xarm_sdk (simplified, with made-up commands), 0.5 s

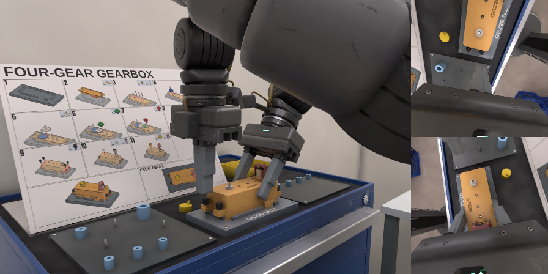R 455 194 44, -22 54 -81, 92 39 0, 53. L 392 301 77, 0 0 -100, -92 -39 0, 0. Camera -103 466 229, 94 -32 -15, -32 -95 0
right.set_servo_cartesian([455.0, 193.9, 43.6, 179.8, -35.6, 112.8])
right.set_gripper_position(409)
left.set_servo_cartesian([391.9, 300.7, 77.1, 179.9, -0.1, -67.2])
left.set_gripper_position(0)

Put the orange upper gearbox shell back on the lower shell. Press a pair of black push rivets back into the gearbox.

right.set_servo_cartesian([455.2, 193.9, 43.4, 179.9, -35.5, 112.8])
right.set_gripper_position(515)
left.set_servo_cartesian([391.9, 300.6, 77.1, 179.9, -0.1, -67.2])
